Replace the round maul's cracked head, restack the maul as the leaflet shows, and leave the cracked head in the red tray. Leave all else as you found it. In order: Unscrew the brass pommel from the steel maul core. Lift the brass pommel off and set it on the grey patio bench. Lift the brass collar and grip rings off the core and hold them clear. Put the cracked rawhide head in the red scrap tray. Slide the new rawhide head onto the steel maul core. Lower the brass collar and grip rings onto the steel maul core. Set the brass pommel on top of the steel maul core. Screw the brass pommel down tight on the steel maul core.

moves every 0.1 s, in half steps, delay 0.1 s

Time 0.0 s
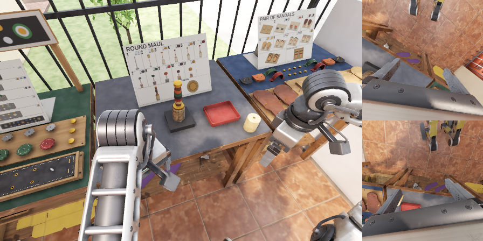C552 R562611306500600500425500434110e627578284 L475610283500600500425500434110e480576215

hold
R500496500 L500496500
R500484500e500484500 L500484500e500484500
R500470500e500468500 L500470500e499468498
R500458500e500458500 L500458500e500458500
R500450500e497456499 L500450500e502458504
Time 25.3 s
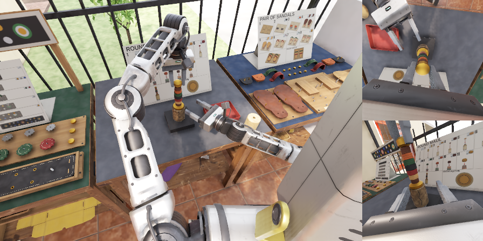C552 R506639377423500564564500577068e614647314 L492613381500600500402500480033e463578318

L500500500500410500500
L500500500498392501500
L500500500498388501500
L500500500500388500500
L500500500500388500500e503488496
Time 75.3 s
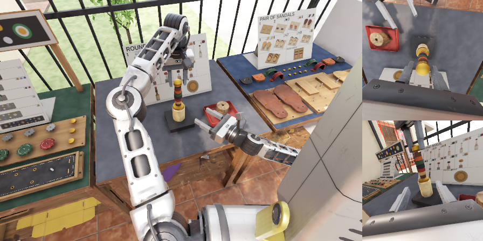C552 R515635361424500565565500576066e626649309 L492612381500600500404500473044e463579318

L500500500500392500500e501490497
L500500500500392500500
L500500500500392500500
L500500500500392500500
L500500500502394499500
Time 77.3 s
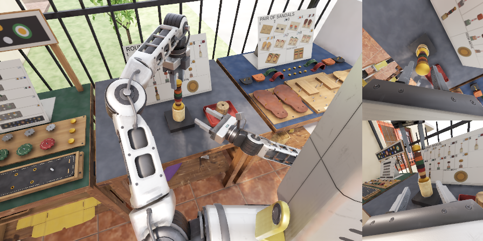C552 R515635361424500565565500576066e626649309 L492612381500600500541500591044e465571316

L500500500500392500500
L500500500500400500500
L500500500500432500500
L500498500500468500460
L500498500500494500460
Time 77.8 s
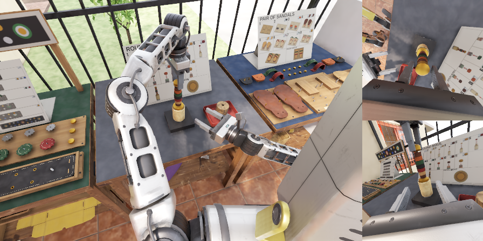C552 R515635361424500565565500576066e626649309 L492612381500600500455500589044e465570315

L500500500500512500465
L500500500500552500500
L500500500500590500500
L500500500500608500500
L500500500500612500500
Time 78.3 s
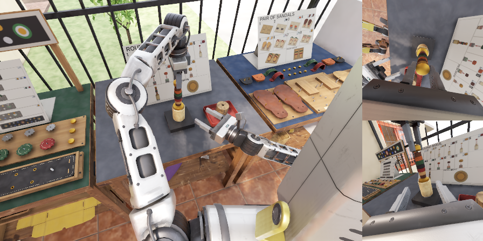C552 R515635361424500565565500576066e626649309 L492612381500600500485500599032e465571315

L500500500500612500500
L500500500500612500500
L500500500500612500500e500502500
L500500500500612500500
L500500500500612500500
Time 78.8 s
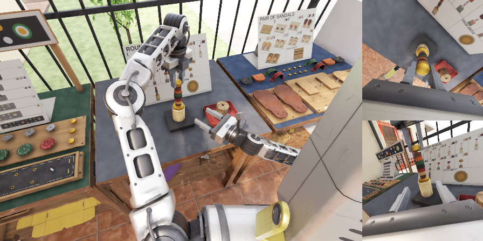C552 R515635361424500565565500576066e626649309 L492612381500600500578500563032e464573316

L500500500500610500500
L500500500500610500500
L500498500500612500500
L500498500500612500500
L500498500500612500500
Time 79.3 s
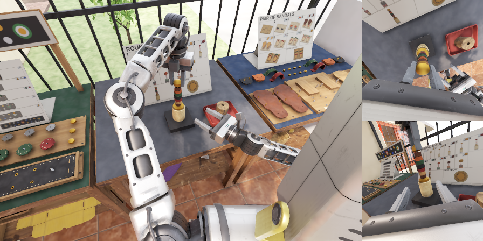C552 R515635361424500565565500576066e626649309 L492612381500600500594500465032e464575317

L500498500500612500500
L500498500500612500500
L500498500500612500500
L500498500500610500500e500498500
L500498500500610500500
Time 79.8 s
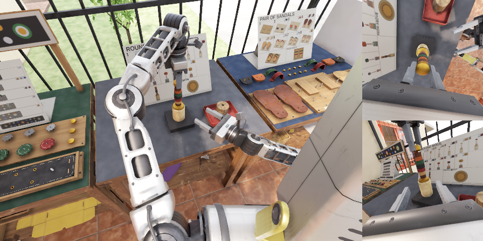C552 R515635361424500565565500576066e626649309 L492612381500600500517500401032e463577318

L500498500500612500500
L500498500500612500500
L500498500500612500500
L500498500500612500500
L500498500500612500500
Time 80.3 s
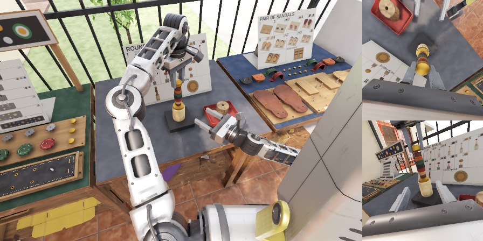C552 R515635361424500565565500576066e626649309 L491612381500600500424500435032e463578318

L500498500500612500500
L500498500500604500500
L500498500500564500500
L500498500500524500500
hold
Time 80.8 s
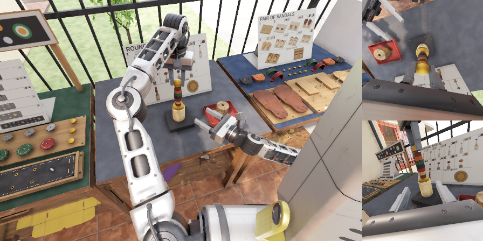C552 R515635361424500565565500576066e626649309 L491612381500600500402500519032e463580319

hold
hold
hold
L501496497
hold
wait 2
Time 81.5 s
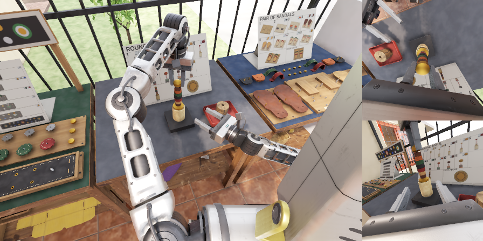C552 R515635361424500565565500576066e626649309 L491612381500600500402500521032e463580319

L500496500500494500512
L500496500500480500500
L501498497500444500500
L500502500500410500500e500492496
L498502501500394500500
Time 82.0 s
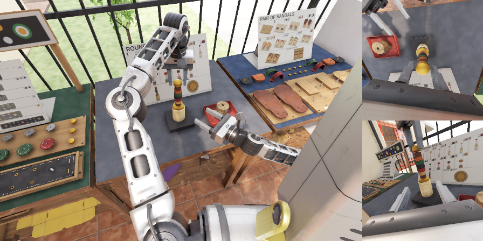C552 R515635361424500565565500576066e626649309 L492612381500600500400500492044e463579319

L500500500500390500500
L500500500500390500500
L500500500500390500500
L500500500500390500500
L500500500500390500500
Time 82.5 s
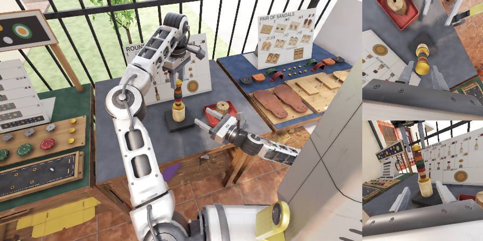C552 R515635361424500565565500576066e626649309 L492612381500600500455500411044e463578318

L500500500500392500500
L500500500502392499500e499488494
L500500500502390499500
L499500498500390500500
L500500500500390500500
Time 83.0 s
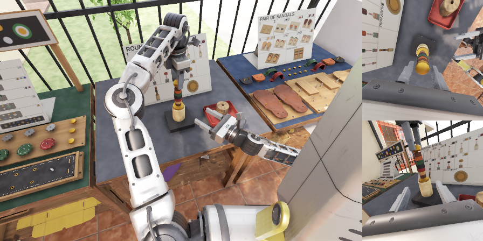C552 R515635361424500565565500576066e626649309 L491612381500600500543500410044e463576317

L501500502500390500500
L500498500500390500500
L500500500500390500500
L500500500500390500500
L502500499500392500500
